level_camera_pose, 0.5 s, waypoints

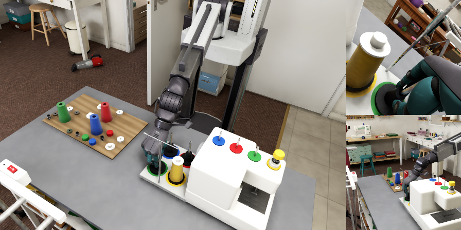R -14 732 579, 0 100 -1, -49 -1 -87, 16, tips 15 29 122, 23 63 123, 6 58 123, -8 29 64, -17 30 57. Base. Camera 798, 4 65 76, 100 -6 0
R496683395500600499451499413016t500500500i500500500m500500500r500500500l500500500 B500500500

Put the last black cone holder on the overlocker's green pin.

R496683395500600499451499413018t500499500i500501500m500501500r500500501l500499500
